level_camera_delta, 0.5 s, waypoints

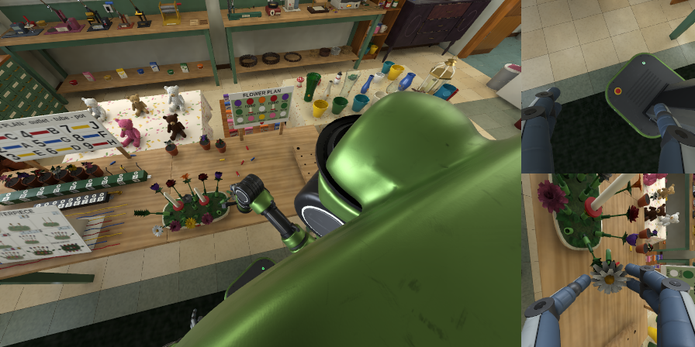R -109 712 330, -39 73 56, -19 -66 73, 49, tips 0 -33 145, 12 32 146, -12 33 147. L -258 1104 -149, 5 89 45, 98 3 -17, 126, tips 0 75 145, 12 -74 147, -12 -74 147. Base. Head -42 57. Camera 1811, 0 85 53, 100 0 0

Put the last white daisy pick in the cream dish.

R445570423476524501486t500505499i500496499m500496499 L499500500500500500500 B500500500 E502500
